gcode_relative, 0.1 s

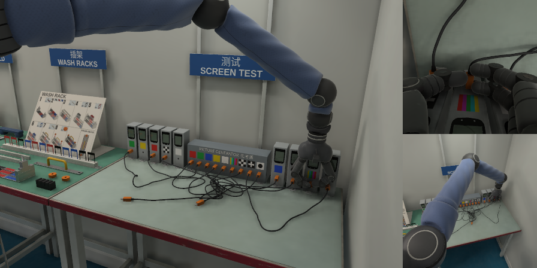R 350 -1106 40, 7 -3 -100, 47 88 0, 4, tips 0 -15 158, 15 9 160, -15 14 160. Base. Camera -600 -590 543, 95 -12 -30, -12 -99 2

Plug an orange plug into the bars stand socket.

G91 G1 X1.8 Y-0.9 Z0.0 A0.0 B0.0 C0.0 S0.0
